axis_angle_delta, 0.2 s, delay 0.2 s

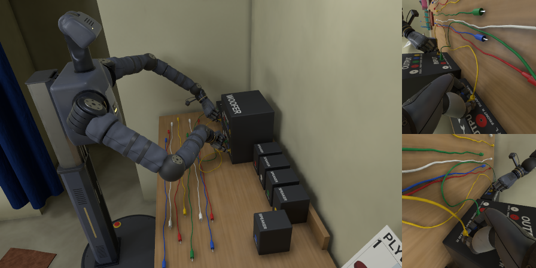R 582 17 69, 70 -11 -71, -5 98 -19, 0, tips 17 37 124, 16 57 125, 7 45 63, -10 43 56, -22 42 51. L 618 375 44, 69 2 -72, 17 97 19, 0, tips 17 -40 123, 16 -60 126, 6 -45 63, -10 -43 56, -22 -42 51. Base. Camera 334 -1158 915, 10 84 -53, 98 -16 -7

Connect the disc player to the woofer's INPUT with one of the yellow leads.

right position: 1.3 -0.5 -0.3; rotation: -0.42 -0.61 -0.67 0.6; thumb: 0.3 3.5 -1.9; index: 0.7 -3.5 -2.0; middle: 0.0 0.0 0.0; ring: 0.0 0.0 0.0; little: 0.0 0.0 0.0
left position: 1.4 0.3 0.0; rotation: 0.26 -0.75 0.61 0.9; thumb: 0.3 -3.4 -1.9; index: 0.8 3.8 -2.1; middle: 0.0 0.0 0.1; ring: 0.0 0.0 0.0; little: 0.0 0.0 0.0
base: 0.0 0.0 0.0
